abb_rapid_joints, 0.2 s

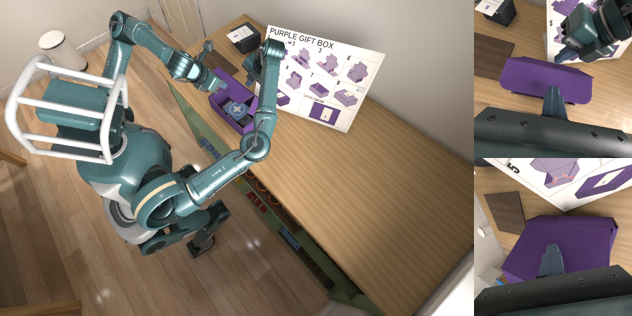R joints 99 12 -75 53 -67 96 36, 549 -11 999, -14 45 -88, 16 -87 -47, 0. L joints 129 15 -91 102 -86 90 88, 438 -7 1069, 57 1 -82, 2 -100 0, 0. Torso joints 254. Base. Camera 145 -550 1698, 21 41 -89, 77 -63 -11
T_ROB_R: MoveAbsJ [99.4,12.4,-74.9,53.0,-67.3,96.2,35.7], vmax, fine, tool0;
T_ROB_R: g_MoveTo 0.0;
T_ROB_L: MoveAbsJ [129.1,14.8,-91.2,101.6,-86.1,89.9,87.7], vmax, fine, tool0;
T_ROB_L: g_MoveTo 0.0;
Set_torso [254.0];
Set_base [0.0,0.0,0.0];

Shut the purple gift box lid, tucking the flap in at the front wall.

T_ROB_R: MoveAbsJ [98.9,13.8,-74.8,57.2,-67.2,95.1,38.1], vmax, fine, tool0;
T_ROB_R: g_MoveTo 0.3;
T_ROB_L: MoveAbsJ [127.9,14.7,-92.4,104.5,-88.3,88.4,90.8], vmax, fine, tool0;
T_ROB_L: g_MoveTo 0.1;
Set_base [-0.1,-0.2,0.0];
